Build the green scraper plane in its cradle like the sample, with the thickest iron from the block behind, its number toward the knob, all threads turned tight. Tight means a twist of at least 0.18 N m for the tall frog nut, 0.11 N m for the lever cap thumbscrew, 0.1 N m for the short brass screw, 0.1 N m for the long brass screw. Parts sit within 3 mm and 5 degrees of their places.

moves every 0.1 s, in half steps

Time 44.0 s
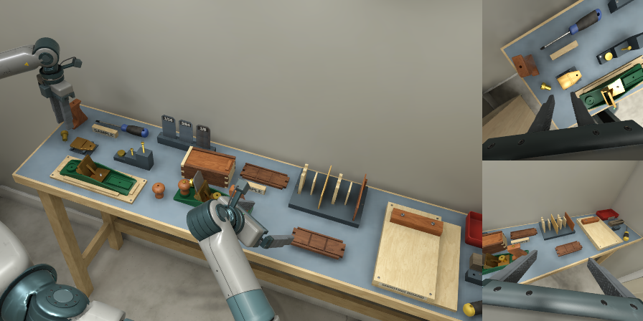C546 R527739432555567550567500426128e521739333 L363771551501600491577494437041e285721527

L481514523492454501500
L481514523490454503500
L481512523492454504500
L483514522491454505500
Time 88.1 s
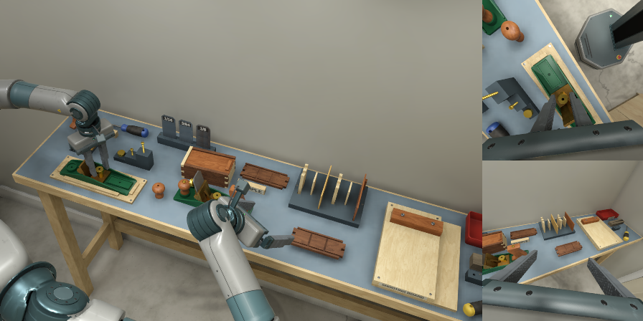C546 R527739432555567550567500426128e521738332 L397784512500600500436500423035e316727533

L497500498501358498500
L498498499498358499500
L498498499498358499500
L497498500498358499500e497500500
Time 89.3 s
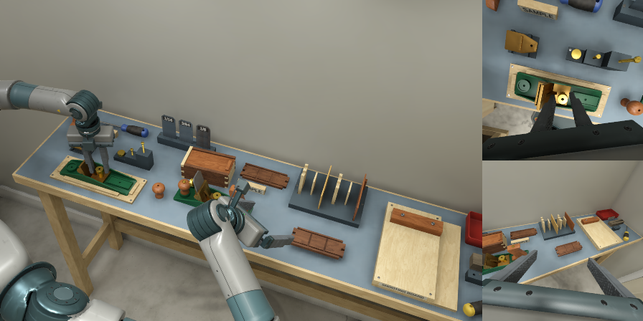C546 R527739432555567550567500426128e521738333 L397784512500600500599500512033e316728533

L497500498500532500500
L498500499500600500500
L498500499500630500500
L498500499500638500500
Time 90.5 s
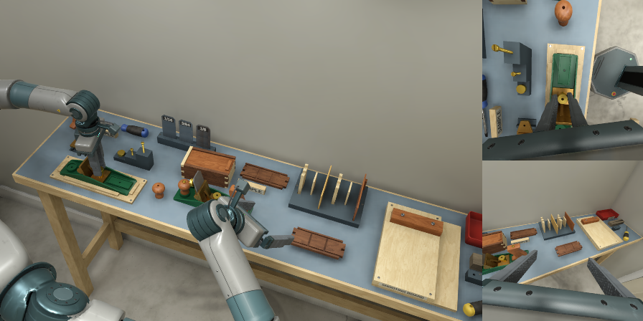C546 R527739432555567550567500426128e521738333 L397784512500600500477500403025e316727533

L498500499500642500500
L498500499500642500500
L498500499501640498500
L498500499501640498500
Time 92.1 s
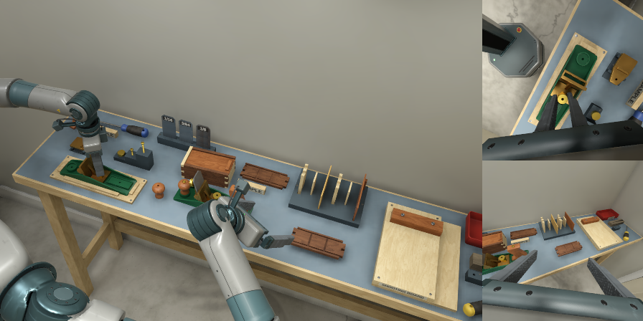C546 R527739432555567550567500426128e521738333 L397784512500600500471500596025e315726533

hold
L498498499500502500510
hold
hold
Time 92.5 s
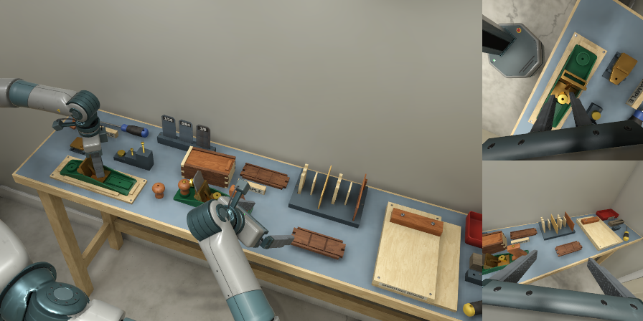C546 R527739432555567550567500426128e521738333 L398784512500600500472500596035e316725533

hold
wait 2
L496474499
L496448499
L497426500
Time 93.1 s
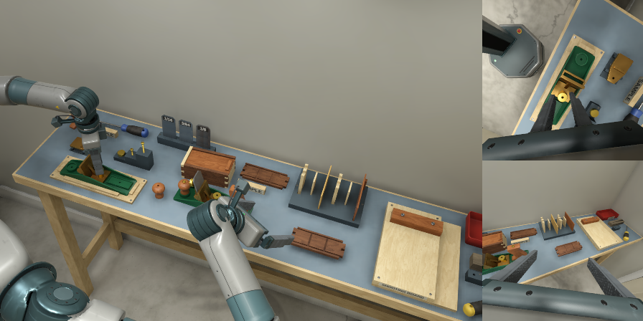C546 R527739432555567550567500426128e521738333 L397781512500600500472500596035e316724533

L497424498500492500500
L498444499500458500500
L498470499500418500500
L498488499500388500500e503484500
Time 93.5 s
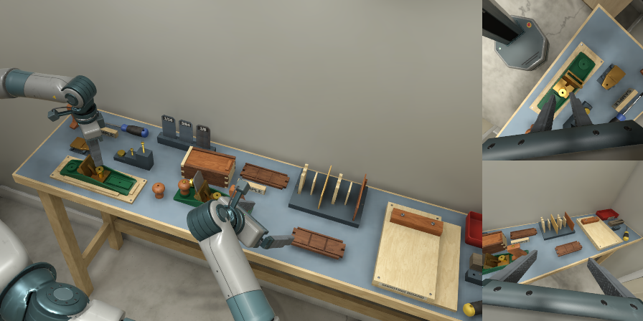C546 R527739432555567550567500426128e521738333 L397772512500600500454500589035e316719534

L498496499500374500523
L497498500500368500500
L496498499500366500500
L496498499498366499500
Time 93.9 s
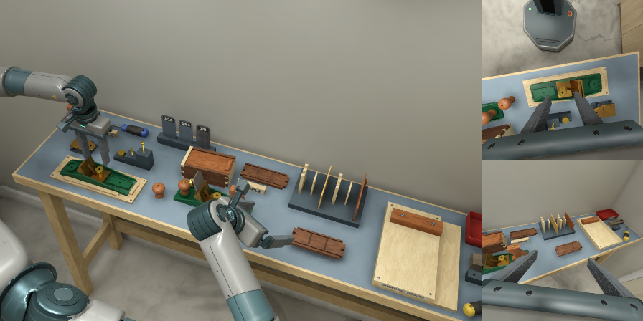C546 R527739432555567550567500426128e521738333 L397771512500600500407500536058e316717534

L498498499498366499500
L498500499498366499500e500494500
Re500502503 L498500499500366500500
L498500499500368500500e500492500
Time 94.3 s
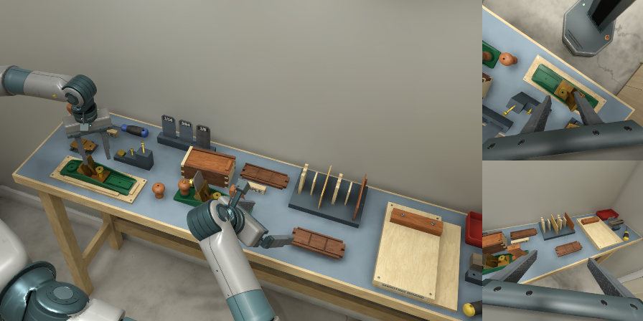C546 R527739432555567550567500426128e521738332 L397771512500600500411500454058e316716534

L497500498500368500500
L498496499500368500500
L501498498500372497500
L517502491498402486500
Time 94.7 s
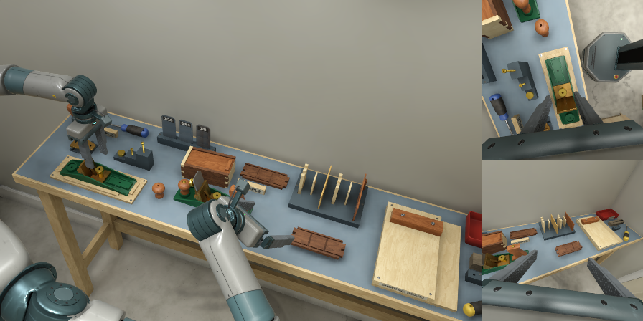C546 R527739432555567550567500426128e521738333 L398771512501600500465500407058e316715533

L537508483498438473500e486510499
L550510476502466463500
L557510474502478458500
L560508473501482457500
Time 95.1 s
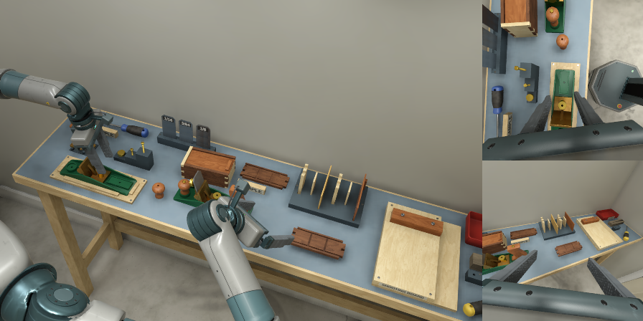C546 R527739432555567550567500426128e521739333 L405773509517599502486505401058e313717533

L560508473501482457500
L560510473501484457500
L560508473501484457500
L561506472499484456500
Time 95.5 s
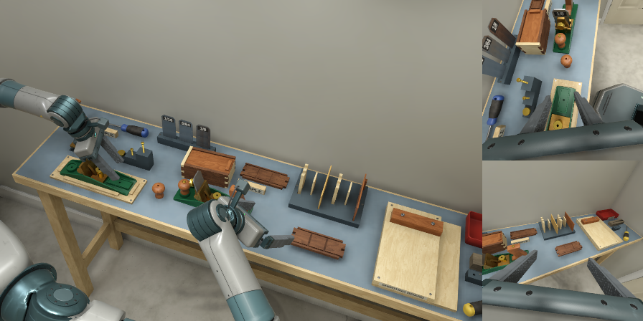C546 R527739432555567550567500426128e521739333 L416775504542591506498507400058e311724533

L558506472497484456500
L558506472497484456500
L557506474497486456500
L558504472497486456500
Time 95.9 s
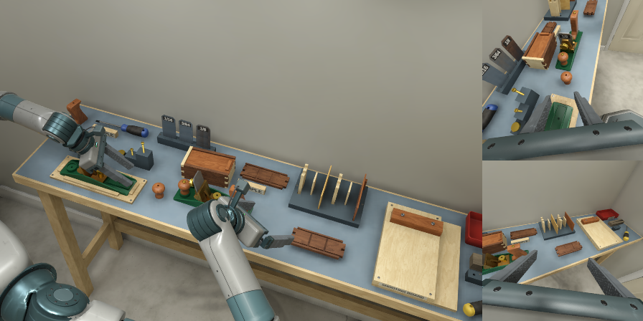C546 R527739432555567550567500426128e521739333 L426776500561578509509505400058e310734532

L557506474497488456500e500576484
L559514481496490463500e510572485
L557522487498492473500
L542522492
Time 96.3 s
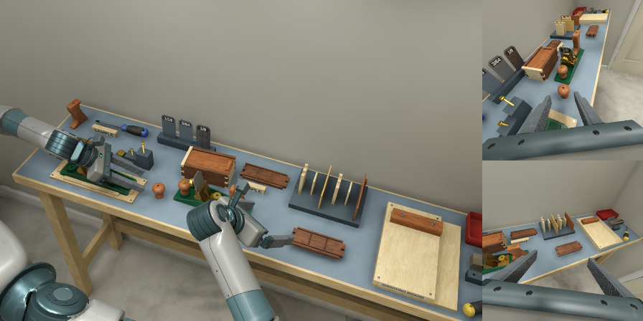C546 R527739432555567550567500426128e521738333 L434778497574567511514501401058e311745530

hold
hold
hold
hold
hold
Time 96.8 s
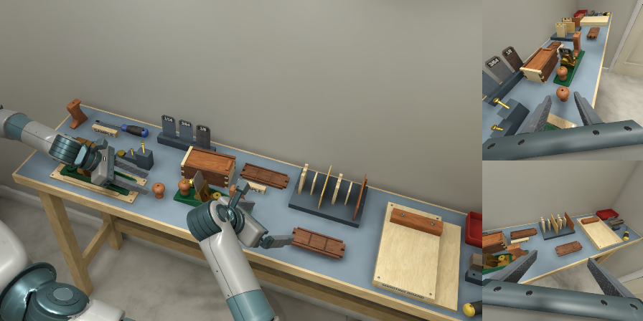C546 R527739432555567550567500426128e521738333 L438780497576564512516500401058e313749529

L520516503
L541532507498500499500
L551542507
L546538506
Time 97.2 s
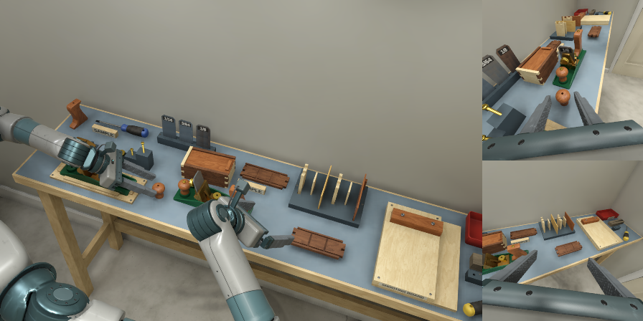C546 R527739432555567550567500426128e521738333 L443784498576564512515500401058e317752528

L535530505
L526522503
hold
hold
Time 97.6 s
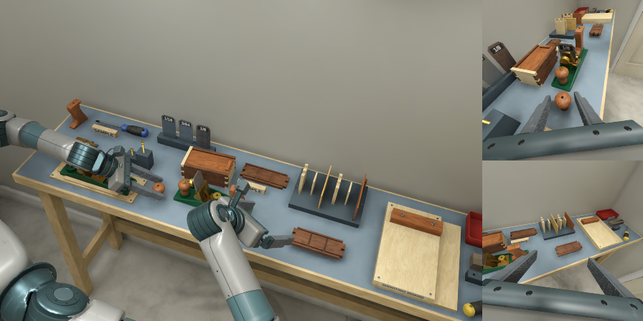C546 R527739432555567550567500426128e521738333 L448789498576564512516500401058e321755527

L500500500
L498498499501500498460
L498498499501500498460
L498498499500500500460
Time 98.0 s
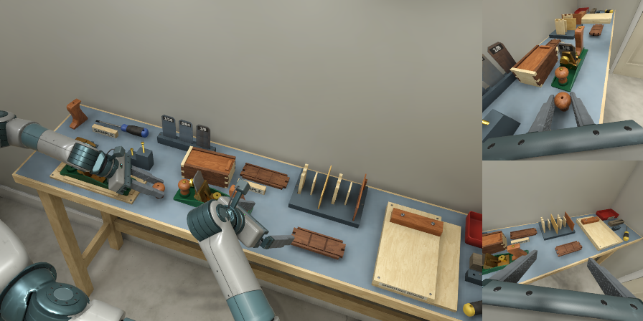C546 R527739432555567550567500426128e521738333 L448789498576564512516500401039e321756527

hold
hold
hold
L492460501e498468512
L483420505e495442519
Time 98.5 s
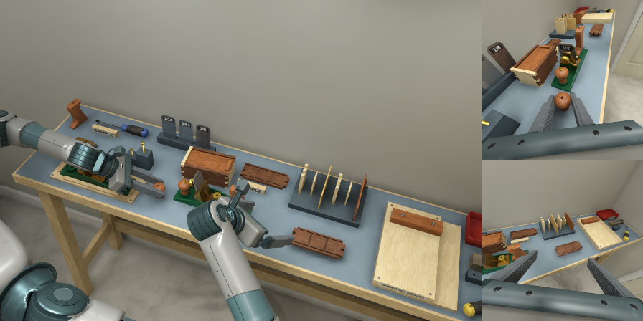C546 R528739432555567550567500426128e521738333 L448788498576564512516500401039e321755528

L471384508500502500500e486416524
L458374510e471410523
L439378515500504500500e448410517
L421392522500506500500e414418511
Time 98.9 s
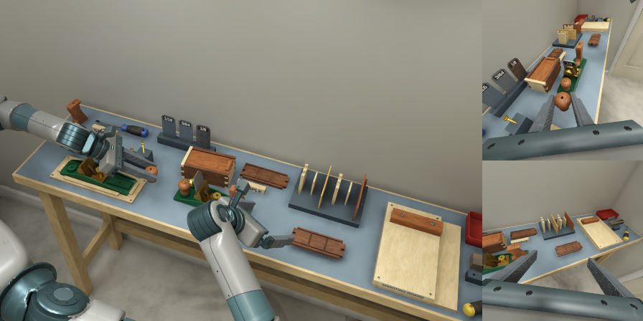C546 R528739432555567550567500426128e521738333 L443769500576564511515500401039e317741531

L399418530500508500500e384436497
L383444534500508500500e356450485
L370470537500508500500e337462470
L366486539500508500500e333472456
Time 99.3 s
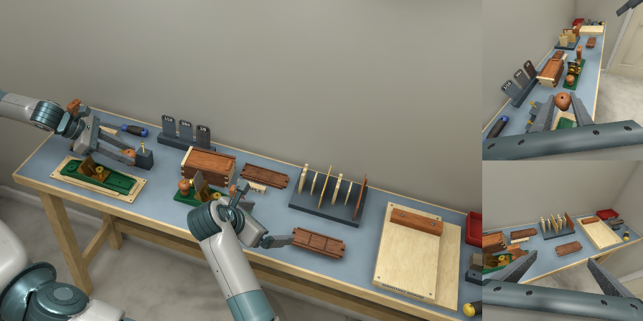C546 R527739432555567550567500426128e521738333 L425759506576564508511500401039e296731530

L365494538500510500500e334472442
L366498539500510500500e336472430
L366500539500510500500
L366504539500508500500
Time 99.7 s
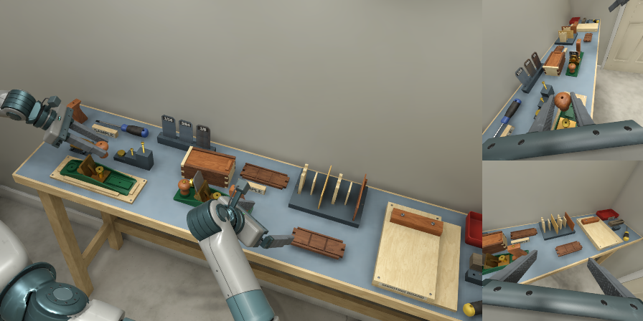C546 R527739432555567550567500426128e521738333 L406758511577564504506500400039e268727520

L369514539500508500500
L373532537500508500500
L390560532500508500500
L408584526500506500500
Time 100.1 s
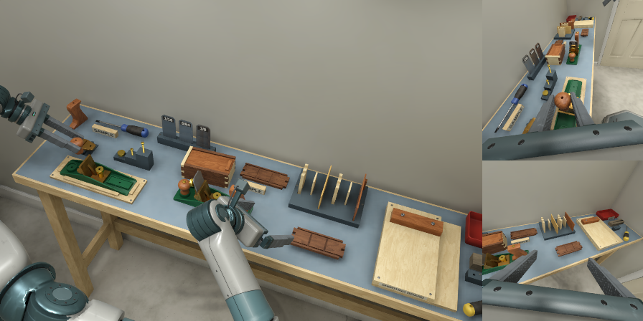C546 R527739432555567550567500426128e521738333 L385761518577564501501500400039e247723504

L434594519
L454590512502502501500
L475562506
hold
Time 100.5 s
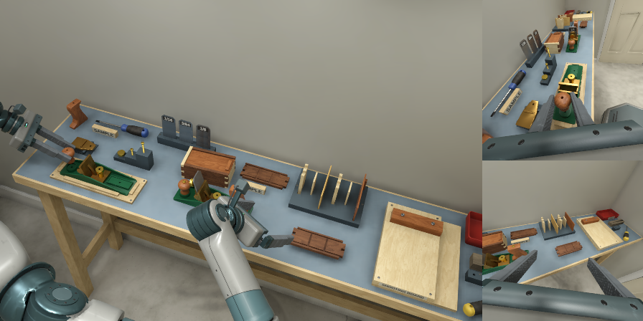C546 R527739432555567550567500426128e521738333 L374777521577564499499500400039e242722498

L494510501
hold
hold
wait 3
L502498497
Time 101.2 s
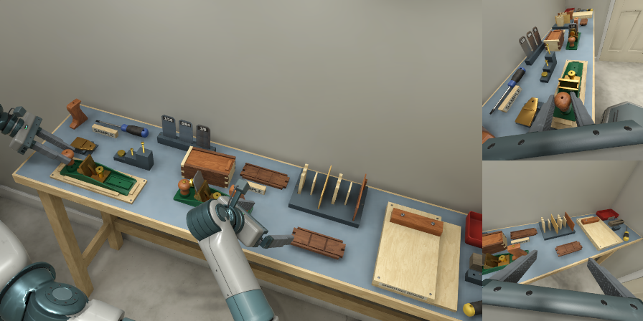C546 R527739432555567550567500426128e521738333 L374779522577564499499500400039e241722498

hold
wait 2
L500496497
hold
hold
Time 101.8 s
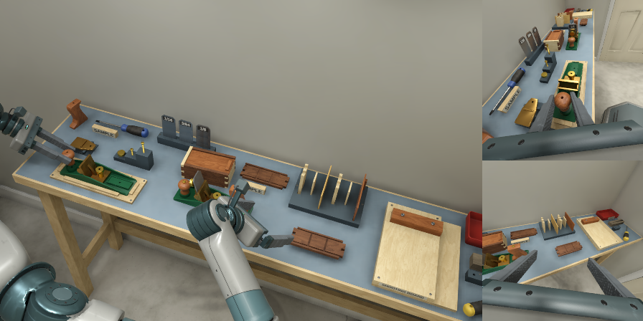C546 R527739432555567550567500426128e521738333 L374779522577564499499500400039e242722499

L500510497497502490500
L498520496495502483500
L497524498495500483500
L497518498
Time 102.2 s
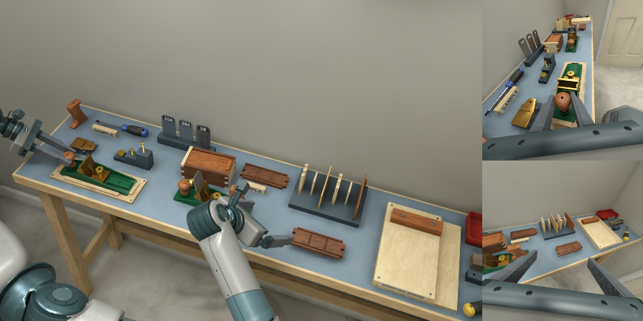C546 R527739432555567550567500426128e521738333 L374781521580560497498498400039e241722497

L498510499498500496500
L497504500
L496500499
L493498499
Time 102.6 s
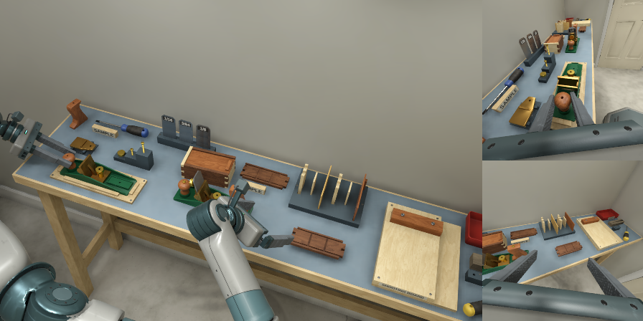C546 R527739432555567550567500426128e521738333 L374783521582558497498497400039e240723497

L494498501500500503500
L498498499503500505500
L502502497504500511500
L502502497504500514500
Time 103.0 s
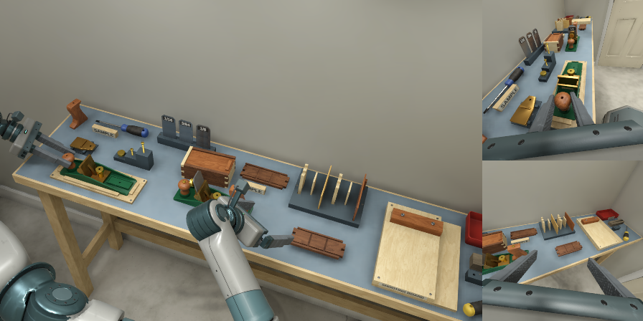C546 R527739432555567550567500426128e521738333 L373783522581559497498498400039e241723497

L504504498504500511500
L504504498
hold
hold
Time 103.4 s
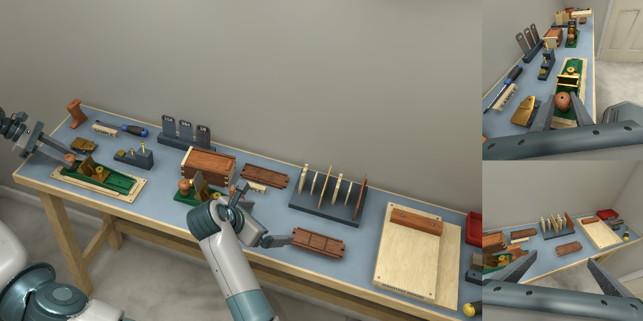C546 R527739432555567550567500426128e521738333 L374783521577564498498500400039e242723499

hold
hold
L500500497500500500512
hold
hold
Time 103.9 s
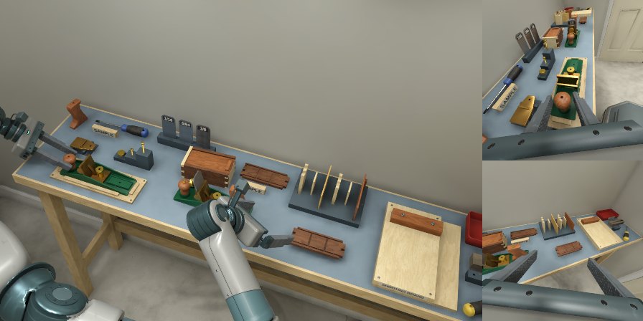C546 R527739432555567550567500426128e521738333 L374784521577564498498500400051e242723499

hold
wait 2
L473474499
L444452499
L428428501501502506500
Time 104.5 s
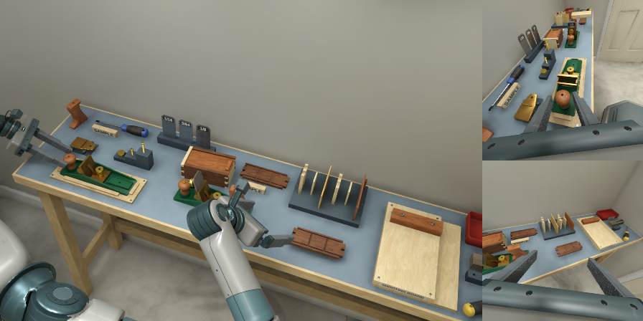C546 R527739432555567550567500426128e521738333 L371781522577564498498500400051e239721496

L436420503503504512500
L484432510506508525500
L535454517508510535477
L579476522510512542500e620544629
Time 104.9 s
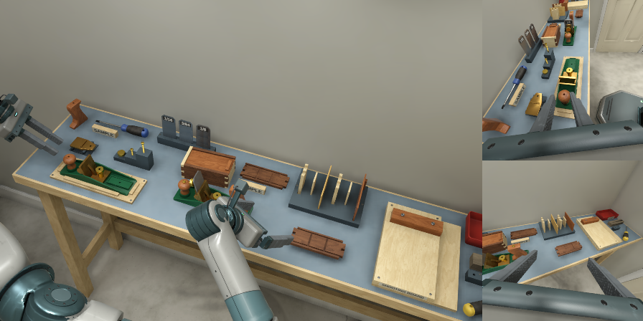C546 R527739431555567550567500426128e521738333 L367770523567574497493502400028e239719496

L602488526511512544500
L611494525512514546500
L613494522512514546500
L613494522511514544500
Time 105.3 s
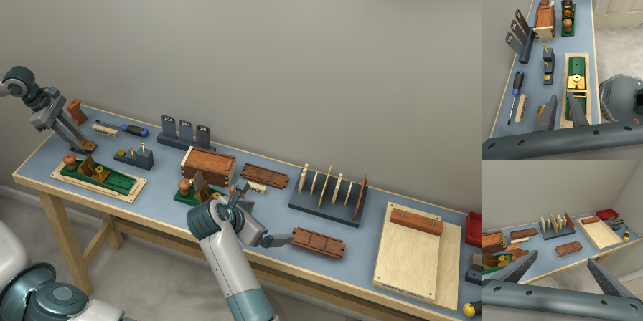C546 R527739432555567550567500426128e521738333 L385769527546589497484505401028e266725519

L613494522509514546500
L613494522508516545500
L612494520507516546500
L612492520507516546500
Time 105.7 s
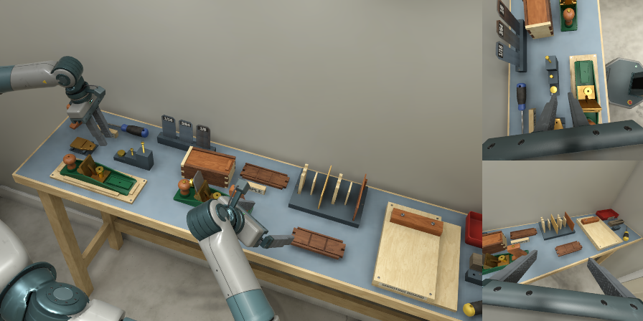C546 R527739432555567550567500426128e521738333 L404768531522598498474503404028e301722532

L607496519506516543500
L589512517507514536500
L564530513504510527500
L535530507503506515500
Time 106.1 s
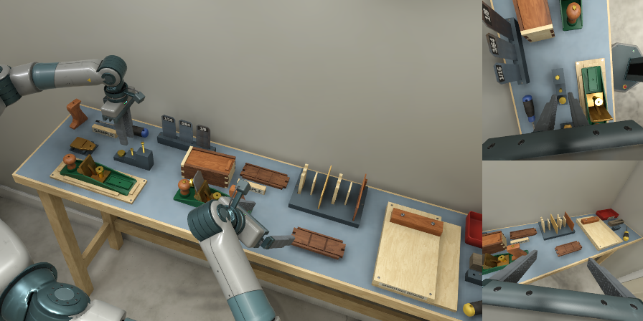C546 R528739432555567550567500426128e521738333 L418770534503600499467500406028e331718533

hold
hold
hold
hold
hold
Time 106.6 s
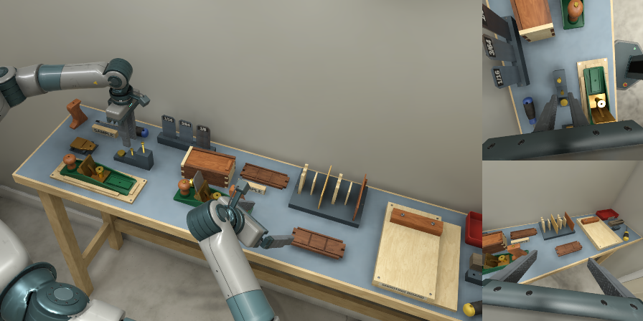C546 R527739432555567550567500426128e521738333 L420772534500600500466500406028e335718533

hold
hold
L494500501
hold
hold
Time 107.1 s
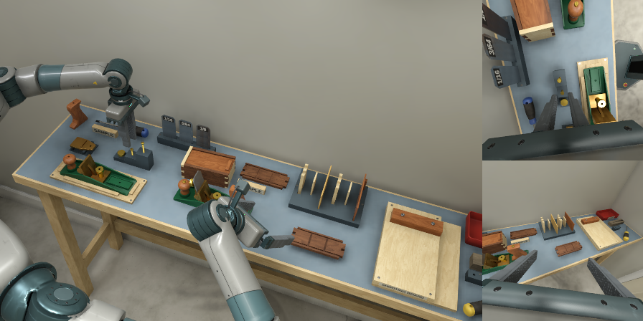C546 R527739432555567550567500426128e521738333 L419773534500600500466500406028e335719533

L497498500
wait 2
L498516499e502504501
L500532500
L498540499
